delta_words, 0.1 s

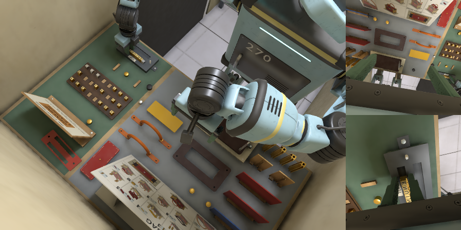R -94 1076 719, -1 100 -1, 64 1 77, 22. L 116 716 253, 0 100 0, -78 0 62, 110. Base. Camera 1115, 8 93 36, 100 -9 0

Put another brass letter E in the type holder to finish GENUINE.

R up 1 L right 0 B500500500
